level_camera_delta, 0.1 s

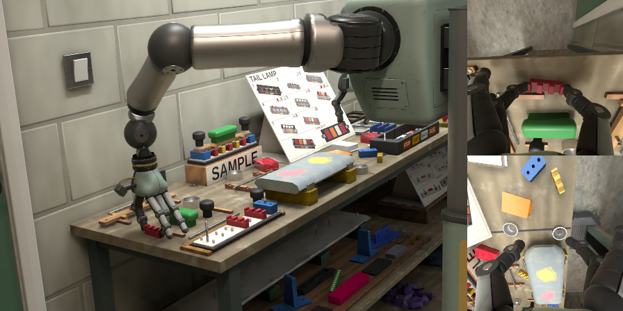R 342 428 2058, -1 100 0, 80 1 -59, 68, tips 0 -44 145, 23 102 129, 0 42 146, -23 103 129. L -231 561 1557, 4 100 -3, -71 5 70, 52, tips 0 36 145, 23 -89 139, 0 -33 146, -23 -90 139. Base. Camera 585, -2 25 97, 100 6 0

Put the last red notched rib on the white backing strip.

R500500500500500500501t500500500i500500501m500501500r500500499 L502482499500499500485t500483496i500507504m500525493r500502501 B500500500
